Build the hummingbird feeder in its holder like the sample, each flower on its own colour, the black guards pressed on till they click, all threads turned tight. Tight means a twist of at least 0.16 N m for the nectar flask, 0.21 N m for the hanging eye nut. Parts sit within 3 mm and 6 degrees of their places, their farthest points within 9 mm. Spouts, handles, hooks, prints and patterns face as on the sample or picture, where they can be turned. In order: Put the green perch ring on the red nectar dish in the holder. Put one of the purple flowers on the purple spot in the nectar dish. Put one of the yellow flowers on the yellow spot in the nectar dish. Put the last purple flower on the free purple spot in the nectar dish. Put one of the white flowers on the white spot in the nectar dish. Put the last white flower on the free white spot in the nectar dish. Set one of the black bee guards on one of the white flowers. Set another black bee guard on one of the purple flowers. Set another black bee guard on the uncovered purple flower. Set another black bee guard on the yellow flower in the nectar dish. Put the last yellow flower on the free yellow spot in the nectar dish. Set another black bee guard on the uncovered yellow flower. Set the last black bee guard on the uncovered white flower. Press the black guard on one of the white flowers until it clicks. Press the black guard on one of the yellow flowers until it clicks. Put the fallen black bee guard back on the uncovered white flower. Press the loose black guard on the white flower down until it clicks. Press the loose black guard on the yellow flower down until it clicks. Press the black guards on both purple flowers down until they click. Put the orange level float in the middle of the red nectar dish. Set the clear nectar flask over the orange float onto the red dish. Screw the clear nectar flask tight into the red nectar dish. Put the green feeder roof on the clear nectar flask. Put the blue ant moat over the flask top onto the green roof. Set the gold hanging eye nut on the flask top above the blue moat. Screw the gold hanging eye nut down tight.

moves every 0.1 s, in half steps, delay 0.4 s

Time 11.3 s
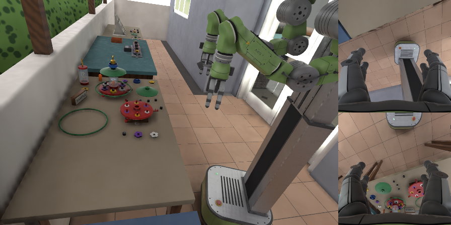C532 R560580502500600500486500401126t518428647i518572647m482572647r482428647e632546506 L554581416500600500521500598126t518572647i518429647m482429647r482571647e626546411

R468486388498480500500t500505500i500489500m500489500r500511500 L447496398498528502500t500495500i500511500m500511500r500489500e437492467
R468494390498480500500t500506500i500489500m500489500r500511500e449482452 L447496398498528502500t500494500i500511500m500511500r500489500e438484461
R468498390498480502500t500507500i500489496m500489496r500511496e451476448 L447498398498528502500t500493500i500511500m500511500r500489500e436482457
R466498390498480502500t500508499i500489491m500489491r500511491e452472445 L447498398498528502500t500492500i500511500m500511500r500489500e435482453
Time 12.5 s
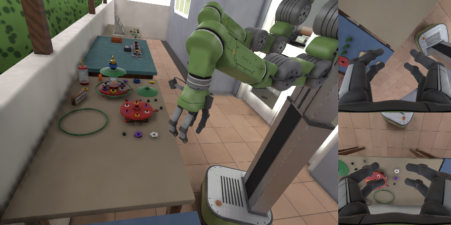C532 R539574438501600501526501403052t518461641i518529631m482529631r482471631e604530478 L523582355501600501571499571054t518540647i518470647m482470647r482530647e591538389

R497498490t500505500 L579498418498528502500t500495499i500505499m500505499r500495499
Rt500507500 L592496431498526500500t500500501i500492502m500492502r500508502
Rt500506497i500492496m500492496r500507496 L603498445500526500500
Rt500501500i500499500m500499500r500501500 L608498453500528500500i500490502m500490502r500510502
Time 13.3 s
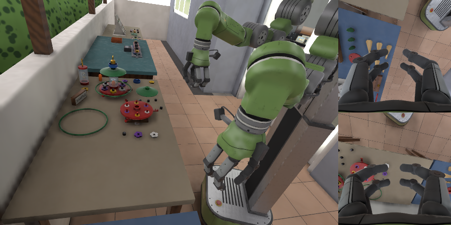C532 R534574424500600500539500408019t518481629i518516629m482516629r482484629e596525468 L548582316499600500593500536034t518525646i518476646m482476646r482524646e599540370

L614498470500528500500
R504498502 L614500470500528498500
L610500470500528498500
L601500473500526498500
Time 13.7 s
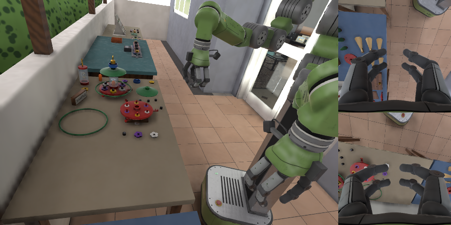C532 R534574424500600500539500408022t518481630i518518630m482518630r482482630e596525468 L568582310500600500598500519036t518526646i518474646m482474646r482526646e608542371

L587500477500526500500
L568502483500526498500
L545504489500522498500
L527508495500516498500
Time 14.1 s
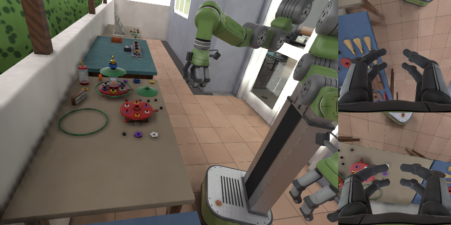C532 R534574424500600500539500408023t518481630i518519630m482519630r482481631e596525468 L590582303500600500600500499036t518526646i518474646m482474646r482526646e618544370

L512506499498508500500
L506502501498504500500
Le501458508
hold
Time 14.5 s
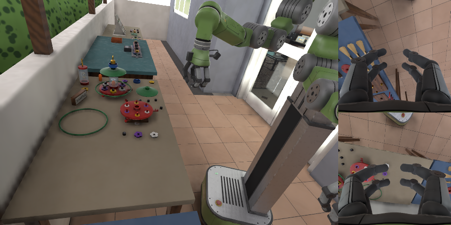C532 R534574424500600500539500408023t518481630i518519630m482519630r482481631e596525468 L603583299500600501598500482036t518526646i518474646m482474646r482526646e624546369

hold
hold
R504498502 L502496504
R506498505 L504496504
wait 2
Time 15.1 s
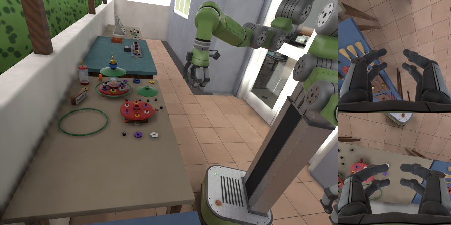C532 R534574424500600500539500408023t518481630i518519630m482519630r482481631e596525468 L603584299500600500598500480036t518526646i518474646m482474646r482526646e624547369

Le501454508
Le501454508
hold
hold
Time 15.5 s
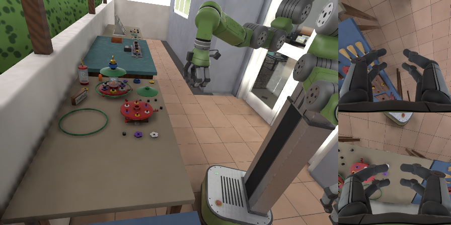C532 R534574424500600500539500408023t518481630i518519630m482519630r482481631e597525468 L603583299500600500598500480036t518526646i518474646m482474646r482526646e624547369

B501500501
B505498502
B512496504
B519494507
R495500506 L495496506500500500500 B525492510
B530490512
B536489514
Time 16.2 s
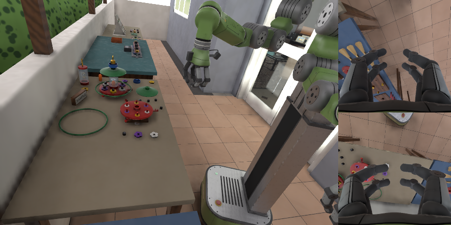C532 R534574424500600500539500408023t518481630i518519630m482519630r482481631e596525468 L603584299500600500598500480036t518526646i518474646m482474646r482526646e624547369

B541488516
B546486518
B550484520
B554483521
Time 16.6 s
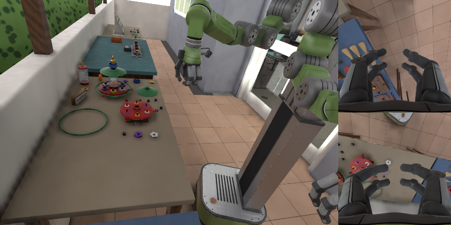C532 R524574426500600500542500409023t518481630i518519630m482519630r482481631e587525471 L598583303500600500599500483036t518526646i518474646m482474646r482526646e617547373

B557483522
B559482523
B561482524
B563481525
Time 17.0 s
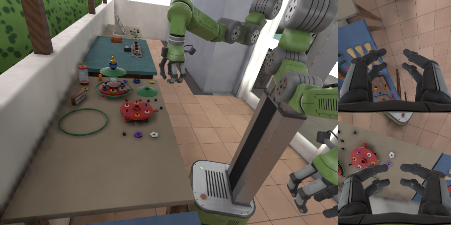C532 R508574427500600500546500411023t518481630i518519630m482519630r482481631e569525475 L588583309500600500599500488036t518526646i518474646m482474646r482526646e604547379

B564481525
B564481525
B562481524
B560481524
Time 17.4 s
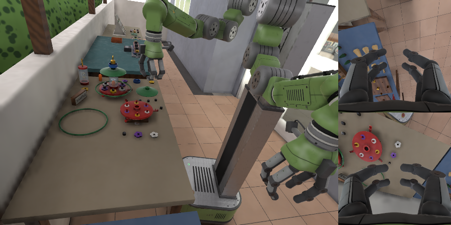C532 R487574428500600500552500415023t518481630i518519630m482519630r482481631e545525480 L574583315500600500600500495036t518526646i518474646m482474646r482526646e587547386

B559482523
B557483523
B553484521
B549485520
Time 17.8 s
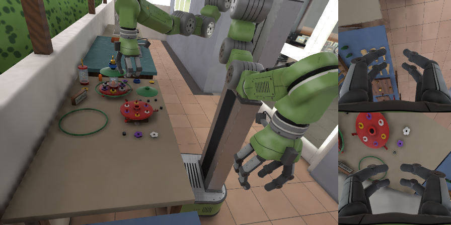C532 R464574427500600500558500419023t518481630i518519630m482519630r482481631e519525483 L559583321500600500600500502036t518526646i518474646m482474646r482526646e567547393

B545486517
B540487516
B535489514
B529491512
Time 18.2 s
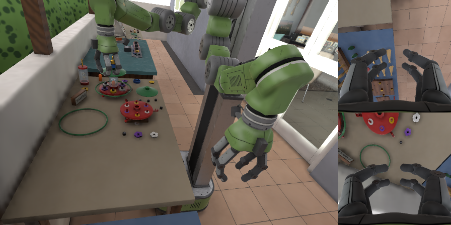C532 R445574425500600500563500423023t518481630i518519630m482519630r482481631e496525485 L547583325500600500600500509036t518526646i518474646m482474646r482526646e550547397

B523493509
B517495506
B511497504
hold
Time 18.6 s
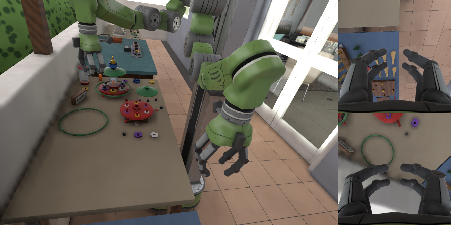C532 R432574423500600500567500425023t518481630i518519630m482519630r482481631e479525485 L538583328500600500599500513036t518526646i518474646m482474646r482526646e536547400

hold
hold
hold
L500498504
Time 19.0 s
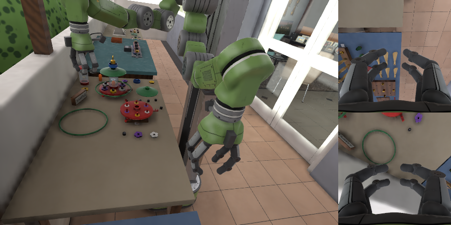C532 R426574422500600500568500427023t518481630i518519630m482519630r482481631e471525485 L534583328500600500599500515036t518526646i518474646m482474646r482526646e530547401

hold
hold
hold
hold
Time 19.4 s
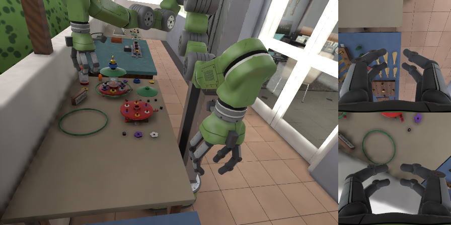C532 R427574422500600500568500427023t518481630i518519630m482519630r482481631e471525485 L535583328500600500599500515036t518526646i518474646m482474646r482526646e530547401

hold
R518498520500494500500
R534502538500488500500
R545520553500484500500
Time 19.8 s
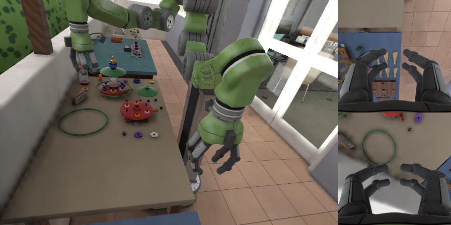C532 R426574422500600500568500427023t518481630i518519630m482519630r482481631e470525485 L534583328500600500599500515036t518526646i518474646m482474646r482526646e530547401

R547542553500482500500
R536576542500480500500
R522600524500478500500
R511614513502478500500
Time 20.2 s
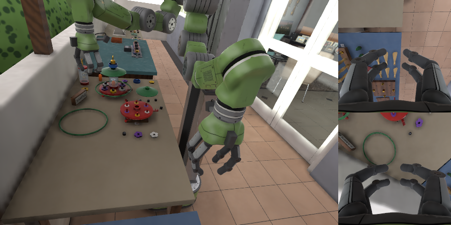C532 R431574426500600500572500430023t518481630i518519630m482519630r482481631e473528488 L534584328500600500599500515036t518526646i518474646m482474646r482526646e530547401

R507614507500480500500
R507614507500480500500
R507612511500480500500
R507608511498480500500
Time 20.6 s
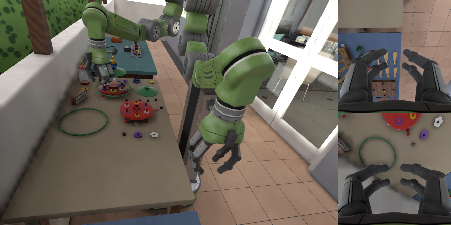C532 R437591434500600500581500441023t518481630i518519630m482519630r482481631e479540496 L535583329500600500599500515036t518526646i518474646m482474646r482526646e530547401

R507600511498480500500
R505584509498480502500
R506568505498480502500
R504548502498484502500
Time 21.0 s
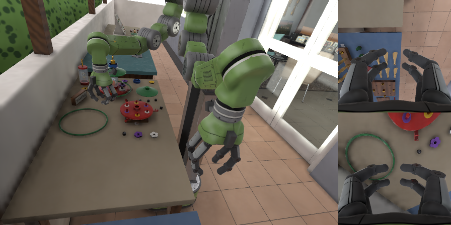C532 R438615435500600501589500454023t518481630i518519630m482519630r482481631e481550498 L534583328500600500599500515036t518526646i518474646m482474646r482526646e530547401

R504530502498488500500
R502514504
hold
hold
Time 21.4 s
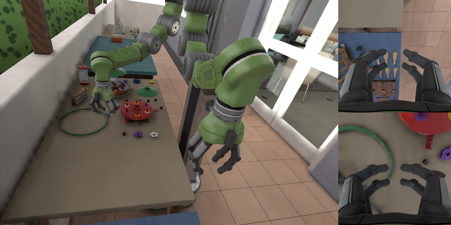C532 R439631436500600500594500467023t518481630i518519630m482519630r482481631e482556499 L534583329500600500599500515036t518526646i518474646m482474646r482526646e530547401

hold
R494522499500500502500
R486548497
R486566499
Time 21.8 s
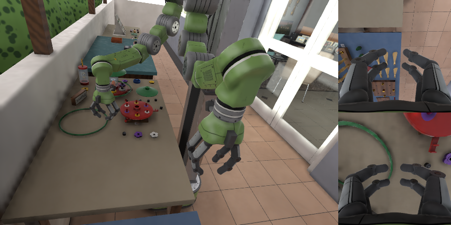C532 R439634436501600500595499470023t518481630i518519630m482519630r482481631e481557499 L534583329500600500599500515036t518526646i518474646m482474646r482526646e530547401

R490566499
R496556500
R500536500
R502516502
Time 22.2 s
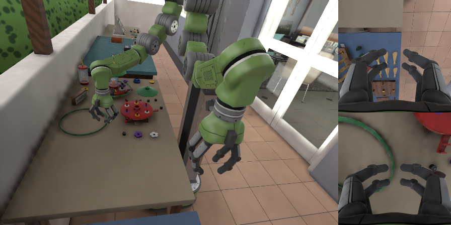C532 R437641435500600500595500470023t518481630i518519630m482519630r482481631e480557497 L535583329500600500599500515036t518526646i518474646m482474646r482526646e530547401

hold
hold
hold
R502502502t500504500i500498500m500497500r500503500
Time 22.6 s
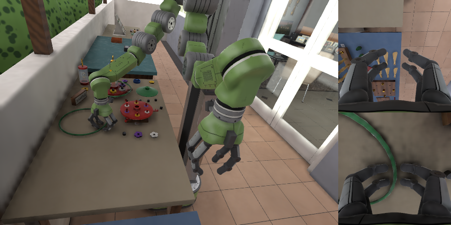C532 R436651435500600500595500470023t518481630i518519630m482519630r482481630e476555492 L534583328500600500599500515036t518526646i518474646m482474646r482526646e530547401

Rt500506500i500495500m500495500r500505500
hold
R504502504t500503500i500496500m500495500r500505500
Rt500502500i500496500m500496500r500505500
Rt500502500i500496500m500496500r500505500
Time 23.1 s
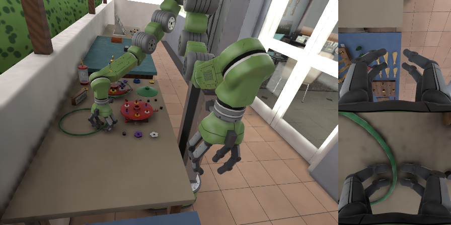C532 R436651435500600500595500470022t518481630i518519630m482519630r482482630e476554492 L534583329500600500599500515036t518526646i518474646m482474646r482526646e530547401

Rt500503501i500496501m500496501r500504501
Rt500503501i500496501m500496501r500504501
Rt500504500i500496500m500501500r500499500
Rt500504500i500501500
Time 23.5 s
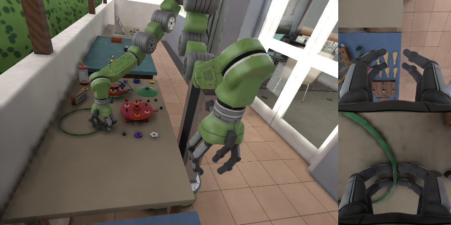C532 R436651435500600500595500470011t518487630i518514630m482513630r482488630e476554492 L534583329500600500599500515036t518526646i518474646m482474646r482526646e530547401

Rt500506496i500490494m500489493r500511493
Rt500512491i500480486m500478485r500522485
R504494504t500516486i500472478m500472478r500527479
R504484504t500516488i500473479m500473479
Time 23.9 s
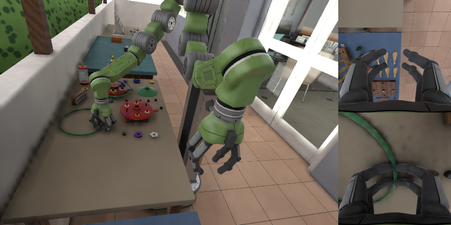C532 R436651435499600499595500470004t518490631i518510631m482511631r482490631e476554492 L535583329500600500599500515036t518526646i518474646m482474646r482526646e530547401

R502478502i500474480m500473480
R502474502m500474481r500526480
R502470502
R502466502e504494504
